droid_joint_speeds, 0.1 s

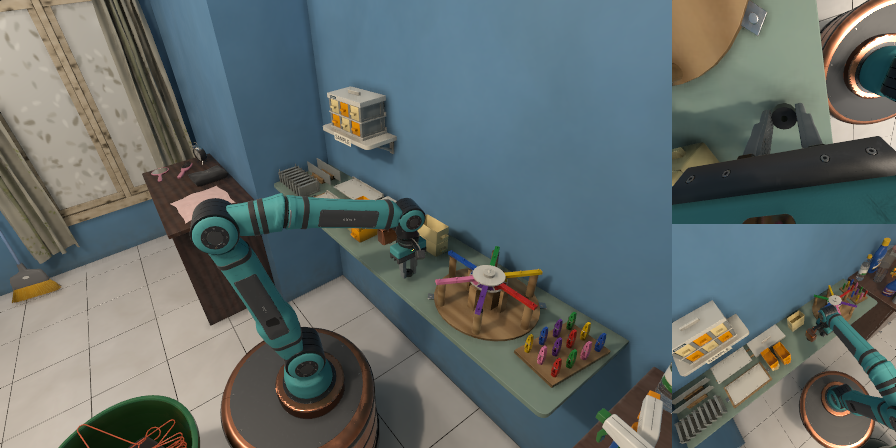R joints -25 -18 124 0 74 -105, 421 171 886, 0 0 -100, -77 -64 0, 30. Base. Camera 455 -783 1718, -22 81 -55, 98 19 -11

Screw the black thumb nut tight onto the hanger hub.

[0.28, 0.19, -0.50, 0.01, 0.31, -0.98, 0.99, 0.000, 0.000, 0.00]
